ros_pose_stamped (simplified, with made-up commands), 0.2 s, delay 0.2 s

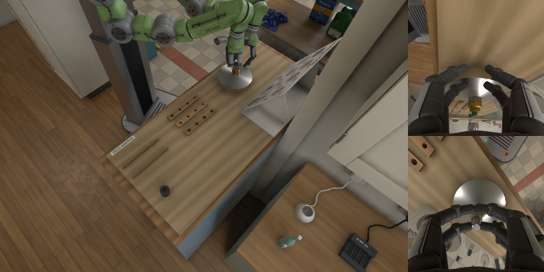R 537 -25 1016, 0 -1 -100, -49 87 -1, 0, tips 18 -9 130, 18 4 130, -18 14 131, -18 -14 131. L 557 90 931, 0 -43 -90, 100 0 0, 30, tips 18 23 146, 18 -23 147, -18 -23 147, -18 23 147. Base. Camera 747 -858 1835, -18 46 -87, 92 40 2
right_pose: {position: {x: 0.5372, y: -0.0250, z: 1.0155}, orientation: {x: 0.252, y: -0.968, z: 0.004, w: 0.003}}
right_gripper: {position: 0.0000}
right_thumb: {thumb_x: 0.0180, thumb_y: -0.0085, thumb_z: 0.1303}
right_index: {index_x: 0.0184, index_y: 0.0044, index_z: 0.1301}
right_middle: {middle_x: -0.0184, middle_y: 0.0139, middle_z: 0.1305}
right_ring: {ring_x: -0.0184, ring_y: -0.0140, ring_z: 0.1306}
left_pose: {position: {x: 0.5568, y: 0.0902, z: 0.9306}, orientation: {x: 0.691, y: 0.689, z: -0.156, w: 0.154}}
left_gripper: {position: 0.0301}
left_thumb: {thumb_x: 0.0185, thumb_y: 0.0232, thumb_z: 0.1464}
left_index: {index_x: 0.0184, index_y: -0.0228, index_z: 0.1469}
left_middle: {middle_x: -0.0184, middle_y: -0.0231, middle_z: 0.1467}
left_ring: {ring_x: -0.0184, ring_y: 0.0231, ring_z: 0.1466}
base: {forward: 0.0000, left: 0.0000, turn_left: 0.000}

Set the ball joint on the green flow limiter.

right_pose: {position: {x: 0.5404, y: -0.0104, z: 1.0112}, orientation: {x: 0.260, y: -0.966, z: 0.002, w: -0.001}}
right_thumb: {thumb_x: 0.0180, thumb_y: -0.0071, thumb_z: 0.1295}
right_index: {index_x: 0.0184, index_y: 0.0018, index_z: 0.1290}
right_middle: {middle_x: -0.0184, middle_y: 0.0110, middle_z: 0.1293}
right_ring: {ring_x: -0.0184, ring_y: -0.0111, ring_z: 0.1294}
left_pose: {position: {x: 0.5564, y: 0.0904, z: 0.9273}, orientation: {x: 0.691, y: 0.689, z: -0.154, w: 0.152}}
left_gripper: {position: 0.0306}
left_thumb: {thumb_x: 0.0185, thumb_y: 0.0235, thumb_z: 0.1465}
left_index: {index_x: 0.0184, index_y: -0.0232, index_z: 0.1470}
left_middle: {middle_x: -0.0184, middle_y: -0.0221, middle_z: 0.1467}
left_ring: {ring_x: -0.0184, ring_y: 0.0235, ring_z: 0.1469}
